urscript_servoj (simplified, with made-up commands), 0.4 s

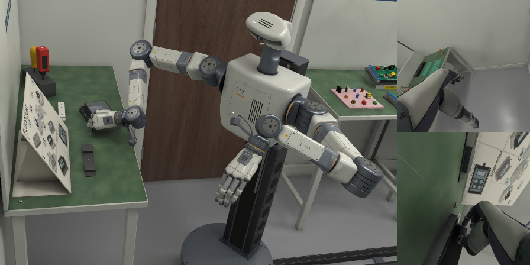R joints 49 82 -84 122 6 -102 51, 375 -561 41, -31 -83 -46, 94 -35 0, 0, tips 18 36 107, 19 54 108, 6 44 68, -10 42 60, -21 40 54. L joints 90 57 -69 120 67 -90 59, 524 218 245, 0 0 -100, -100 0 0, 96, tips 15 12 123, 21 -106 124, 4 -106 125, -13 -107 122, -28 -104 102. Torso joints 683. Base. Camera 1523 749 1130, -70 -48 -53, -63 76 14
right: servoj([0.8584, 1.4264, -1.4695, 2.1253, 0.1087, -1.7821, 0.8910])
right: rq_move(255)
right: set_thumb([0.018, 0.036, 0.107])
right: set_index([0.019, 0.054, 0.108])
right: set_middle([0.006, 0.044, 0.068])
right: set_ring([-0.010, 0.042, 0.060])
right: set_little([-0.021, 0.040, 0.054])
left: servoj([1.5641, 0.9886, -1.2051, 2.0912, 1.1772, -1.5729, 1.0377])
left: rq_move(0)
left: set_thumb([0.015, 0.012, 0.123])
left: set_index([0.021, -0.106, 0.124])
left: set_middle([0.004, -0.106, 0.125])
left: set_ring([-0.013, -0.107, 0.122])
left: set_little([-0.028, -0.104, 0.102])
set_torso([0.683])
set_base([0.000, 0.000, 0.0000])

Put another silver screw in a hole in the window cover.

right: servoj([0.9405, 1.4171, -1.5688, 2.1147, 0.1138, -1.7792, 0.9129])
right: rq_move(254)
right: set_thumb([0.018, 0.039, 0.105])
right: set_index([0.020, 0.052, 0.107])
set_base([0.000, 0.000, -0.0001])
